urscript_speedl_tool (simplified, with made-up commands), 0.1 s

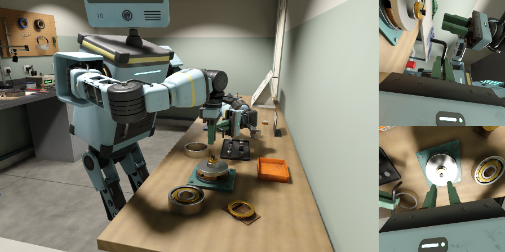R 81 319 872, 0 100 0, -26 0 -96, 26. L 110 314 998, -78 0 -62, 0 -100 -1, 6. Base. Camera 478, 0 30 96, 100 0 0

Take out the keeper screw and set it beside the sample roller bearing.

right: speedl(in_tool([0.015, -0.002, 0.134, 0.00, 0.00, 0.00]), a=5)
right: rq_move(195)
left: speedl(in_tool([-0.132, 0.030, -0.158, 0.00, 0.00, 0.00]), a=5)
left: rq_move(255)
set_base([0.000, 0.000, 0.00])
